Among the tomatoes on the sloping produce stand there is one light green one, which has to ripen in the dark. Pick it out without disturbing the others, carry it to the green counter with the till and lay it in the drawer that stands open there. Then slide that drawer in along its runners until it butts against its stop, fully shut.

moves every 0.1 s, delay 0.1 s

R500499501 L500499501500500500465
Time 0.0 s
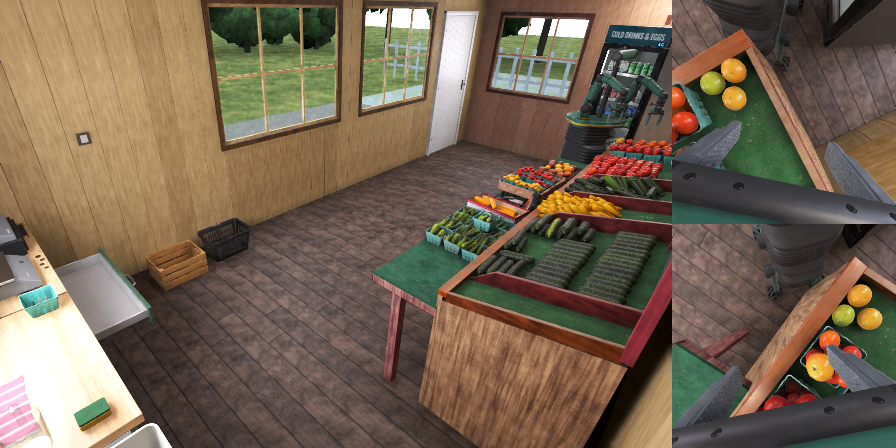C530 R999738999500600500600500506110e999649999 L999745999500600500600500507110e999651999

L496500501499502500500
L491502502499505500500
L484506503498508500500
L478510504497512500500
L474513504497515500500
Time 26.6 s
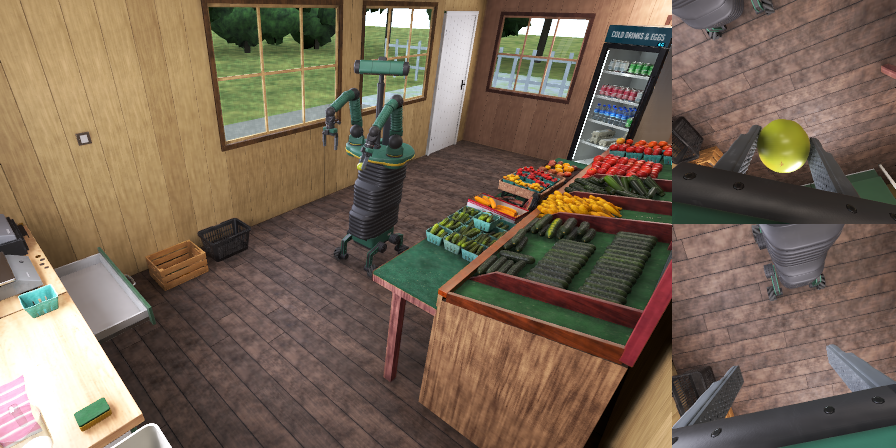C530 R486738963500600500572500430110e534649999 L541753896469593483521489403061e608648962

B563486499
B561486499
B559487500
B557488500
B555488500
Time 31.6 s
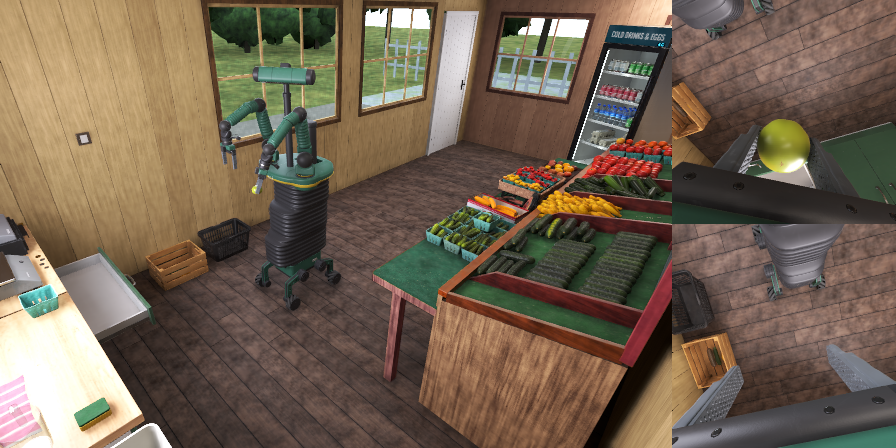C530 R319738860500600500571500429110e368649922 L374753793469593483520489403061e441648858

B569482499
B569482499
B570482499
B571481499
B571481499
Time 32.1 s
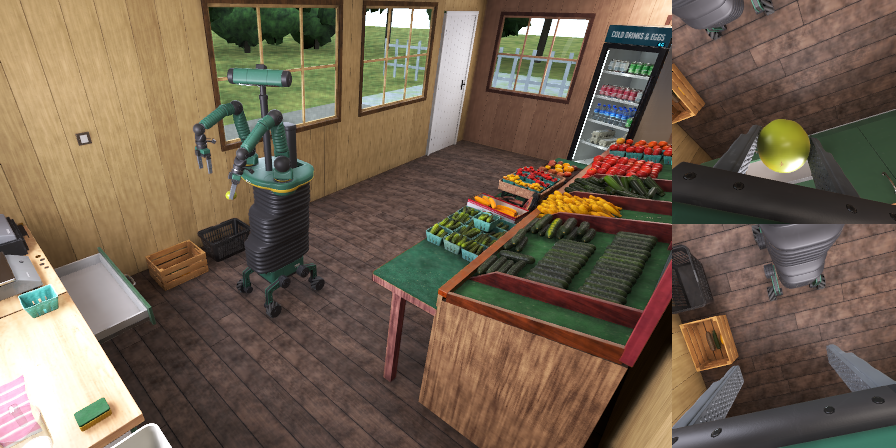C530 R284738840500600500570500429110e333649902 L338753773469593483520489403061e407648837

B571481498
B571482498
B570482499
B569482499
B569482499
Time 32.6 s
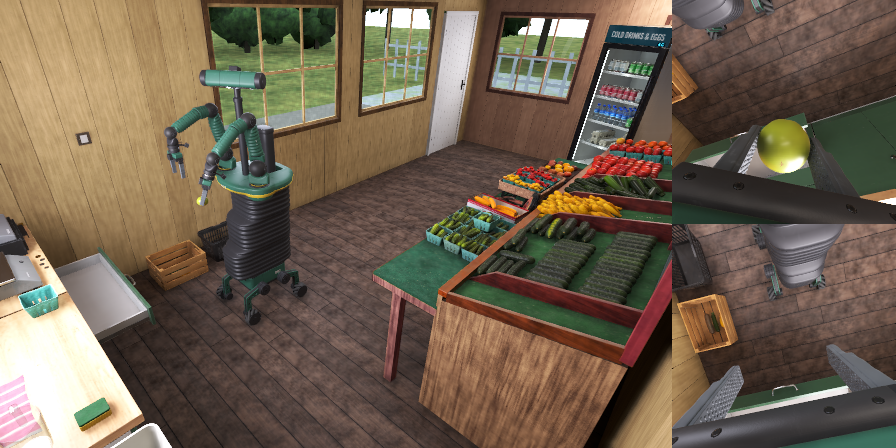C530 R248738820500600500570500429110e298649882 L302753752469593483519489402061e371648817

B568482499
B566483499
B564483499
B563484499
B561484499
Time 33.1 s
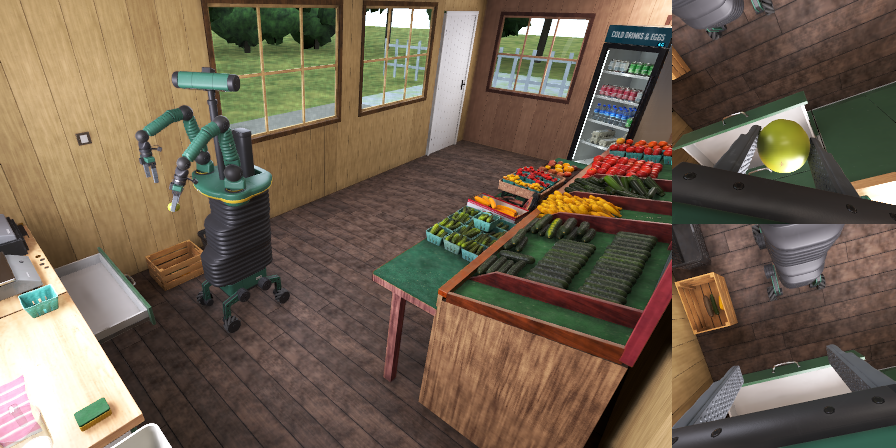C530 R214738801500600500570500428110e264649863 L268753733468593484519489402061e336648797

B559485499
B556485499
B553486499
B551487499
B549487499
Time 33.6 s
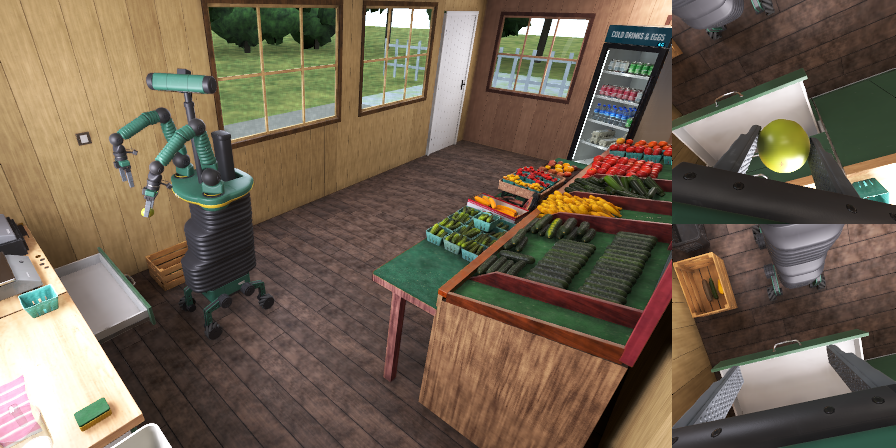C530 R185738785500600500570500428110e235649846 L239753717468593484518489402061e307648781

B545488499
B542489499
B539490499
B535491500
B532492500
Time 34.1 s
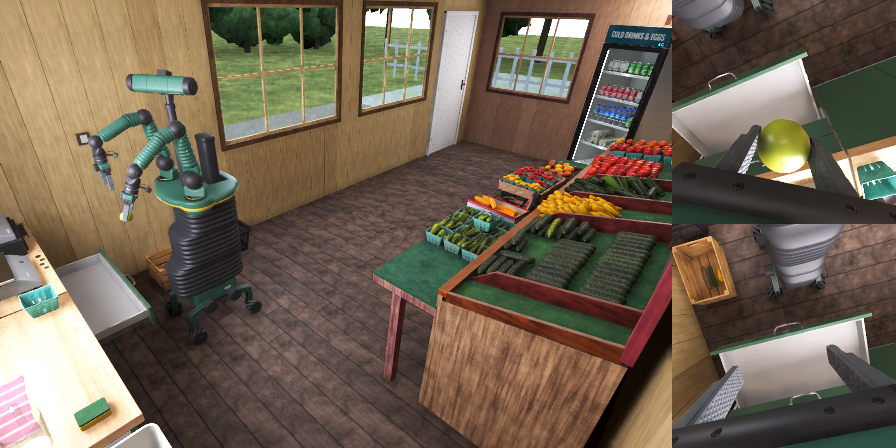C530 R163738773500600500569500428110e212649834 L216753705468593484518489402061e284648768

B528493499
B524493499
B521494500
B517496500
B513497500
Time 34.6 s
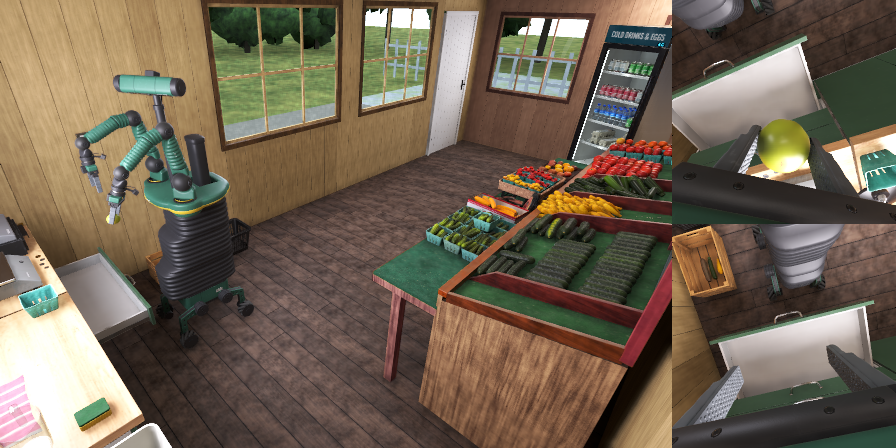C530 R150738766500600500569500428110e198649826 L203753698468593484518489402061e270648760

B509498500
B505499500
hold
hold
hold
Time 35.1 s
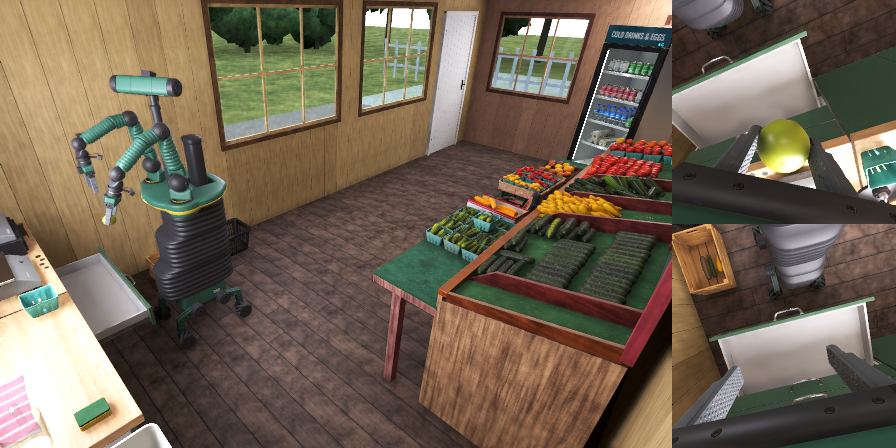C530 R147738765500600500569500428110e195649824 L201753696468593484518489402061e267648758

hold
hold
L500499501
R501502501e500503499 L501501501e500503499
R501506502e500508499 L501505501e500508500
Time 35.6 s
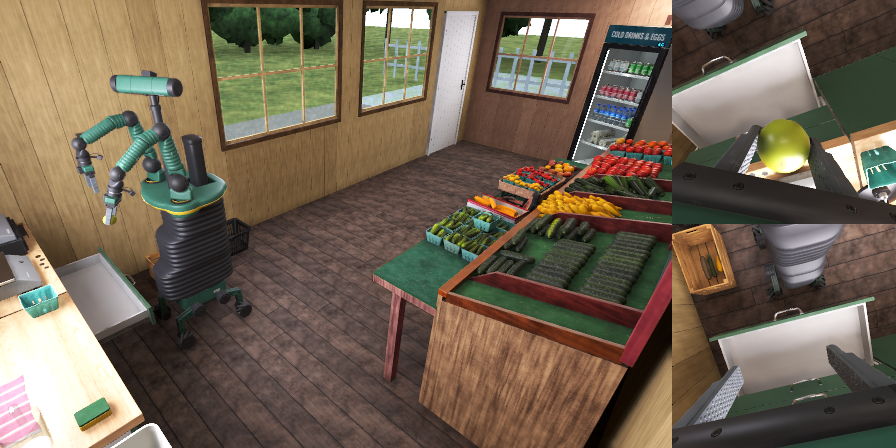C530 R147738764500600500569500428110e195649824 L201753696468593484518489402061e267648758

R501510501e499512500 L501510501e500512500
R500514501e499516500 L500514501e500516500
R500518501e500519499 L501518501e500519499
R501522501e500521499 L501521501e500521498
R501525501e499521498 L501524501e499521496
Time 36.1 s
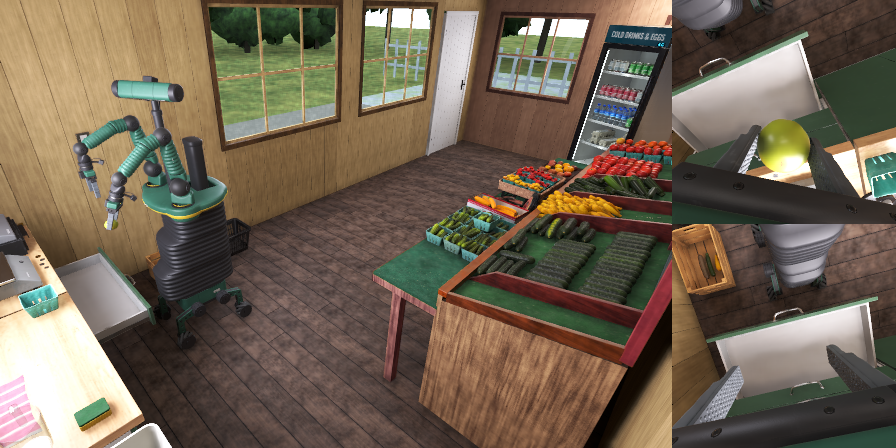C530 R147746765500600500569500428110e195656824 L201761696468593484518489402061e267655758

R501522501e499521499 L501522501e499521497
R501520501e499521499 L500520501e500521499
R500519501e500521500 L501518501e500521500
R501520501e499521499 L501518501e500521500
R501518501e500521500 L500517501e500521500
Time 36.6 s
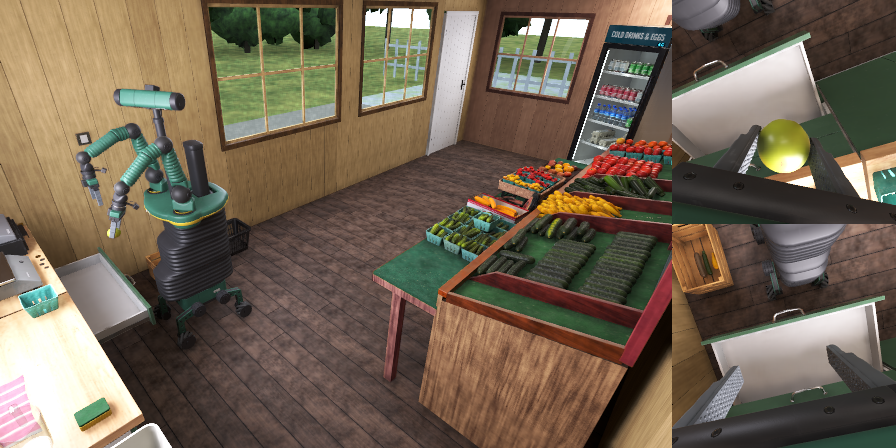C530 R148759764500600500569500428110e194667823 L201774696468593484518489402061e267666757

R500519502e500521500 L500518501e500521500
R500520501e499521499 L501520501e500521499
R501520501e499521499 L501519501e500521499
R501518501e500521500 L501518501e500521500
R501519501e500521500 L500519501e500521500
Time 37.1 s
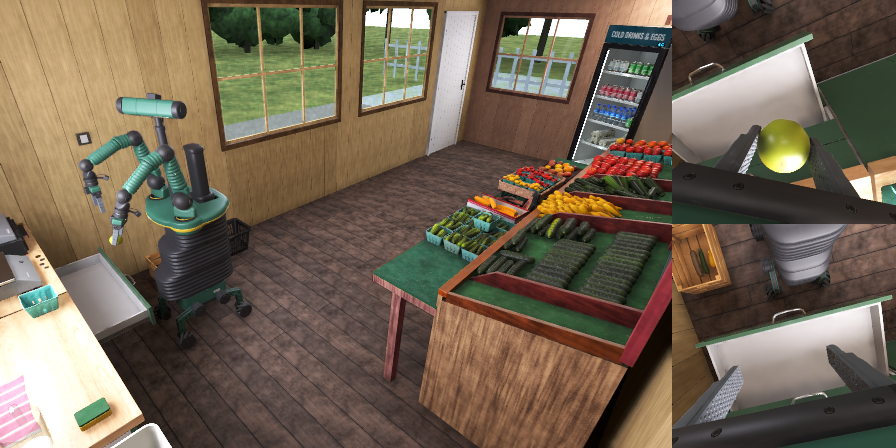C530 R148770765500600500569500428110e194679823 L201785696468593484518489402061e267678757

R500519501e500521499 L500519501e500521500
R500520501e499521499 L501519501e500521499
R501519501e499521500 L501519501e500521500
R501520501e500521500 L501520501e500521499
R501519501e500521499 L500518501e500521500
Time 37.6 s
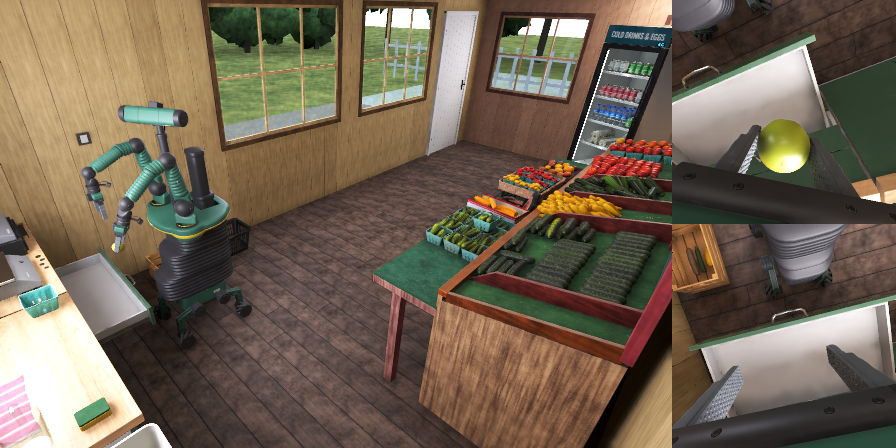C530 R148781765500600500569500428110e194690824 L201796696468593484518489402061e267689757

R500519501e500521499 L501518500e500521500
R500520501e499521499 L500519501e500521500
R501520501e499521500 L501519501e500521499
R501519501e500521500 L501519501e500521500
R500519501e500521499 L501519501e500521500
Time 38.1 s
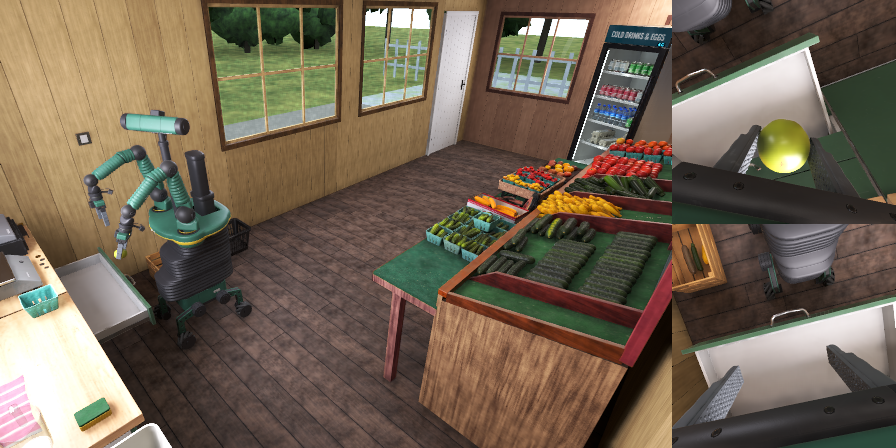C530 R148793765500600500569500428110e194701823 L201807696468593484518489402061e267700757

R501519501e500521499 L500519501e500521500
R500519501e500521500 L500518501e500521500
R501519501e499521500 L500519501e500521500
R501520501e499521499 L501519501e500521499
R500518501e500521499 L501518501e500521500
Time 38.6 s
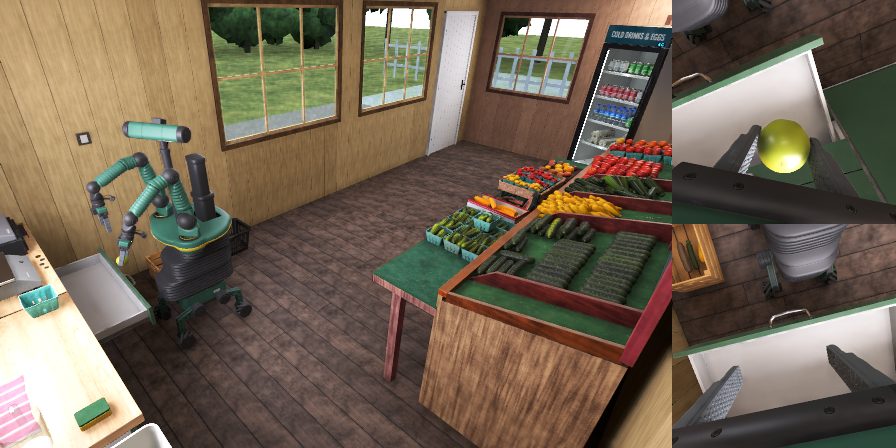C530 R148804765500600500569500428110e194713824 L201819696468593484518489402061e267712757

R500515500e500521500 L501514500e500521503
R501510501e500518501 L500510501e500517504
R501506501e500510500 L500505501e500510501
hold
hold
